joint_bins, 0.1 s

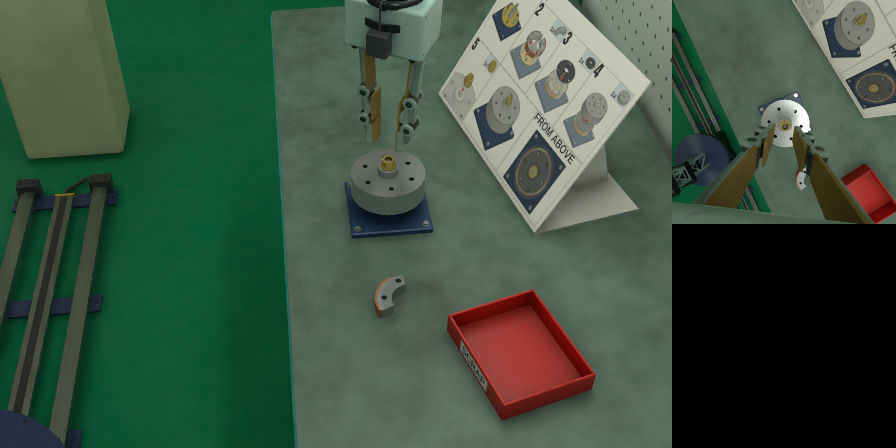R joints -10 48 88 2 45 129, 879 163 169, -2 2 -100, 86 -50 -3, 36. Torso joints 204. Camera 725 -929 999, 4 73 -68, 100 -9 -3

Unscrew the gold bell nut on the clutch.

128 128 129 128 127 128 52 128
